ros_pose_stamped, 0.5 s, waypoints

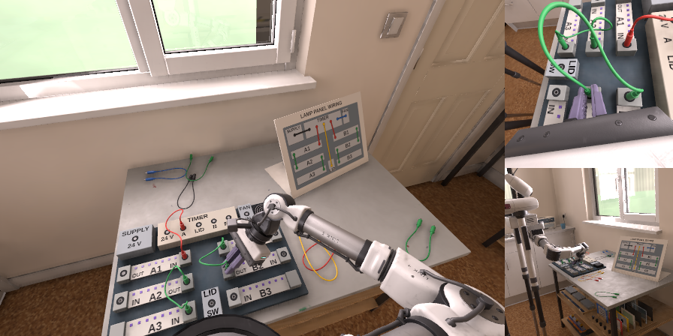R 517 -34 54, -17 66 -73, 97 25 0, 10. Base. Camera 249 -23 670, 70 -20 -69, -28 -96 0
pose: {position: {x: 0.5170, y: -0.0337, z: 0.0536}, orientation: {x: -0.569, y: -0.735, z: -0.226, w: 0.292}}
gripper: {position: 0.0102}
base: {forward: 0.0000, left: 0.0000, turn_left: 0.000}

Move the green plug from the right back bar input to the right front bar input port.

pose: {position: {x: 0.5177, y: -0.0365, z: 0.0567}, orientation: {x: -0.569, y: -0.735, z: -0.226, w: 0.292}}
gripper: {position: 0.0262}
base: {forward: -0.0001, left: 0.0000, turn_left: 0.000}
